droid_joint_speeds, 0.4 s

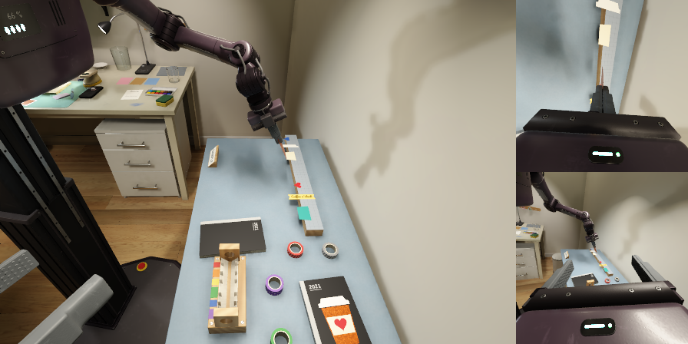R joints -24 108 -42 102 69 62 -105, 363 -318 414, 27 96 -7, 92 -24 32, 110. L joints 12 53 -27 100 -51 -48 9, 514 327 174, 44 9 -89, 88 18 45, 0. Torso joints 920. Base. Camera 547 -402 628, -10 77 -63, 99 16 3

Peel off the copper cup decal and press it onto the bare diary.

[0.00, 0.00, 0.00, 0.00, 0.00, 0.00, 0.00, 0.00, -0.02, -0.31, -0.23, 0.22, 0.06, -0.50, 0.20, 1.00, 0.000, 0.000, 0.000, 0.000]
